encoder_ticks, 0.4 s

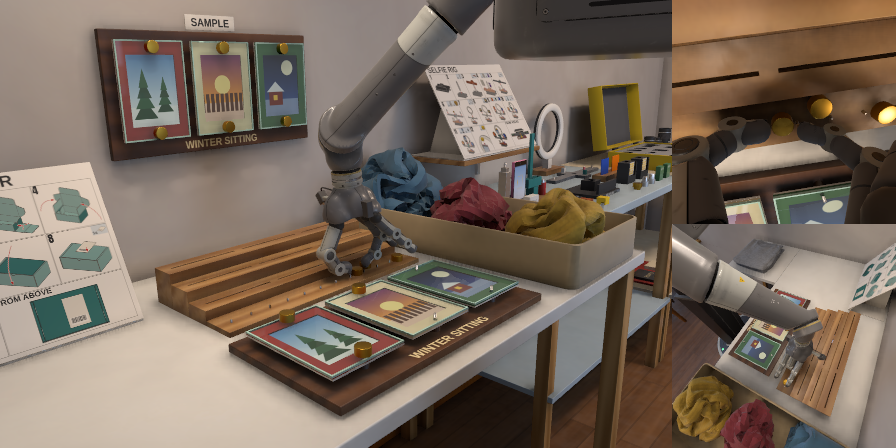R joints 59 88 43 83 109 -56 -28, 546 -293 23, -4 -10 -99, -40 -91 10, 27, tips 0 -26 158, 30 125 156, 0 24 160, -30 125 157. Torso joints 990. Camera 16 666 401, 50 -83 -25, -86 -51 -3
2720,3054,2538,2989,3289,1409,1726,27,0,-26,158,30,125,156,0,24,160,-30,125,157,990

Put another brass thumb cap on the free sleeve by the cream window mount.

2720,3055,2536,2988,3286,1412,1727,17,0,-18,158,30,125,156,0,15,160,-30,125,157,990
